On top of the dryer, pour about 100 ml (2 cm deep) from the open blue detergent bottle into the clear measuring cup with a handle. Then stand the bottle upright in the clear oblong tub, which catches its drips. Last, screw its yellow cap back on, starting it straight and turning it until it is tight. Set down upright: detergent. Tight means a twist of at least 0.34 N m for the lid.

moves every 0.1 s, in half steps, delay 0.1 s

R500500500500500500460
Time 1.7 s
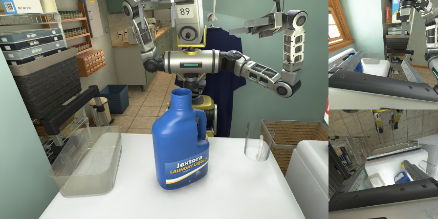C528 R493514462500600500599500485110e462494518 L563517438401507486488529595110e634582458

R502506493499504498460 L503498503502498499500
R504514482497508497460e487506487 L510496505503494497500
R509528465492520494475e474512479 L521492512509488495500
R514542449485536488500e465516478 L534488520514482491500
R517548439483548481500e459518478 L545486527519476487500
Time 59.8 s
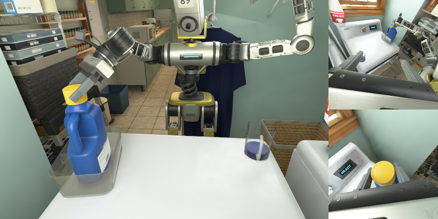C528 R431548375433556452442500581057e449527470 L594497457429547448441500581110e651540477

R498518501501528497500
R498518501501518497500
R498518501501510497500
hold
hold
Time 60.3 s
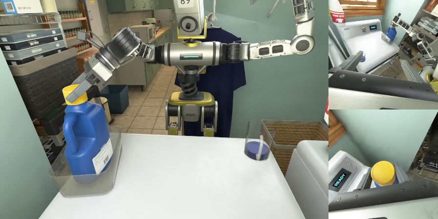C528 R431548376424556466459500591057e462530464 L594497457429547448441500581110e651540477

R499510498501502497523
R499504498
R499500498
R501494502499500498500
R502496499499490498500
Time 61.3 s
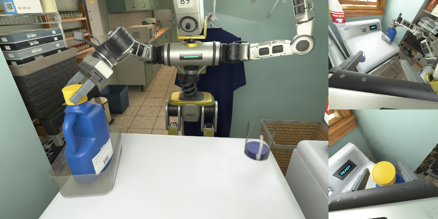C528 R431548374437557448436500577080e446527472 L594497457429547448441500581110e651540477

R510502492499418498500
R511500494500420500500
R509500497500436500500
R508498497500456500500
R504500499500476500500
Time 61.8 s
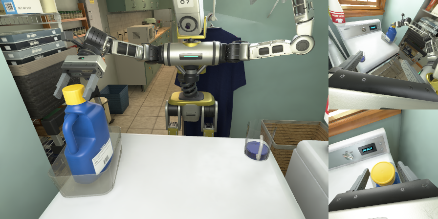C528 R434548373484557420402500520080e426531486 L594496457429547448441500581110e651540478

hold
hold
hold
hold
hold
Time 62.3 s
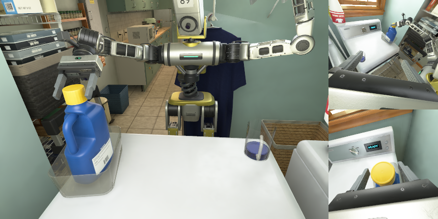C528 R434548373493557418400500509080e424532486 L594497457429547448441500581110e651540478

R502502499
hold
R502502499
hold
hold
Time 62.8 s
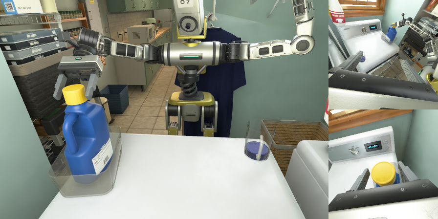C528 R434548373492557418400500509080e424532486 L594497457429547448441500581110e651540478

R500500500500500500460
R500500500500500500460
R500500500500500500460
R500500500500500500490
R500500500500500500490
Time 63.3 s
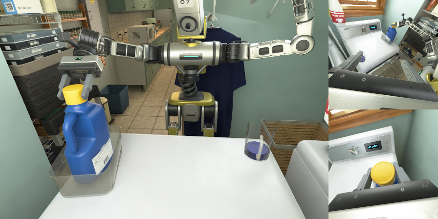C528 R434548372492557418400500509057e424532486 L594497457429547448441500581110e651540478

R500500500500500500490
hold
hold
hold
hold
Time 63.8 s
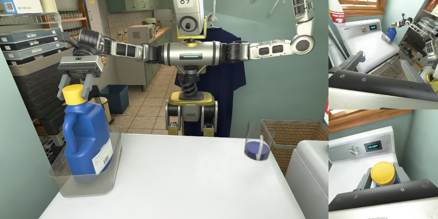C528 R434548372492557418400500509057e424532486 L594497457429547448441500581110e651540478

hold
hold
hold
R500498500
hold
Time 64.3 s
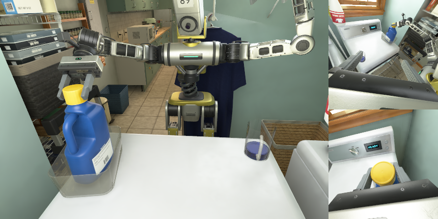C528 R434548372492557418400500509057e424532486 L594497457429547448441500581110e651540478

hold
R500508500
R500514500
R500516500500504500500
R497516499500510500500
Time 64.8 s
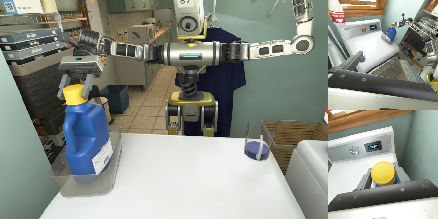C528 R434548373492557418400500509057e424533486 L594496457429547448441500581110e651540478

R496518499502520499500
R496518499502528499500
R494518500502534499500
R493518498502536499500
R491518499502538499500
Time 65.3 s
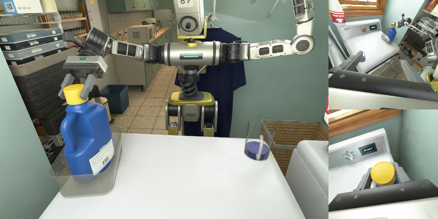C528 R434548373478556420404500527057e426530485 L594497457429547448441500581110e651540478

R491518499502538499500
R489518499502538499500e538486474
R492516501502538499500
R492518501502540499500
R492518501502540499500
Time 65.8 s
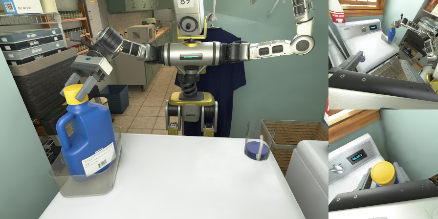C528 R433548374454556431417500556057e435526479 L594497457429547448441500581110e651540477

R492518503502536499500
R494518502501534497500
R494518502501528497500
R496516501501520497500
hold
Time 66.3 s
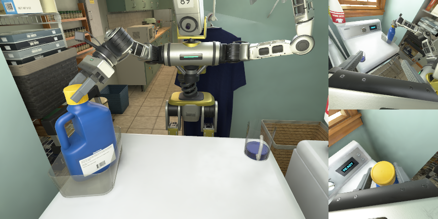C528 R432548374437556447436500576057e446526472 L594497457429547448441500581110e651540477

hold
R497510499501506497538
R497502499
R497494499
R501492502
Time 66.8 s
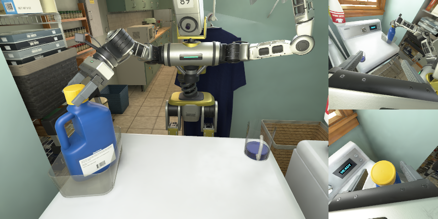C528 R431549374435557450439500579095e448526471 L594497456429547448441500581110e651540477

R506494506
R514490510
R526478521
R538466531
R544458542
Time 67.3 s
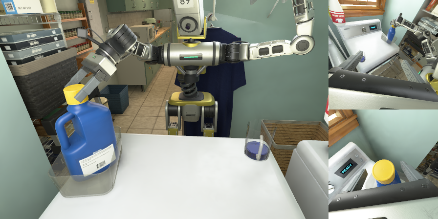C528 R435545378435557450440500580095e447523473 L594497456429547448441500581110e651540477

R545458550
R542460560
R537462565
R530468564
R525474555
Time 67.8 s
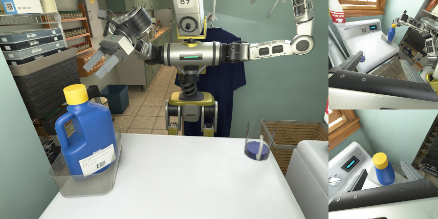C528 R446535391435557450440500580095e444516479 L594497457429547448441500581110e651540477

R517482538
R510488524
R504496511
R501498504
hold
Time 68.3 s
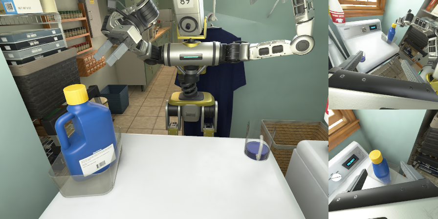C528 R450530400435557450440500580095e442513483 L594497457429547448441500581110e651540477

R500500500
hold
hold
hold
hold
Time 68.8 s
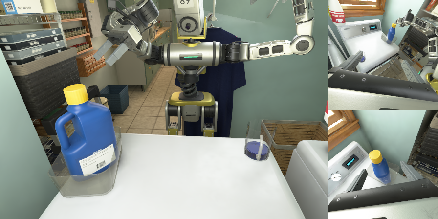C528 R450530400435557450440500580095e442513483 L594497457429547448441500581110e651540477

hold
hold
hold
hold
hold
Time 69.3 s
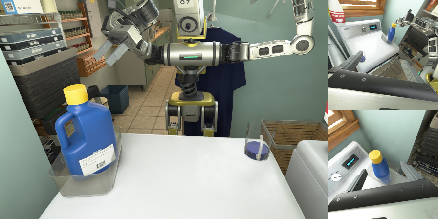C528 R450530400435557451440500580095e442513483 L594497457429547448441500581110e651540477

hold
hold
hold
hold
hold
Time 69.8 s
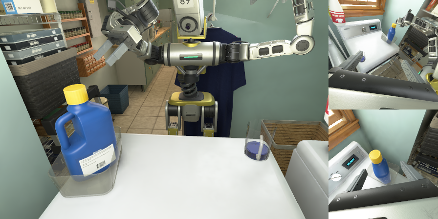C528 R450530400435557451440500580095e442513483 L594497457429547448441500581110e651540477

done
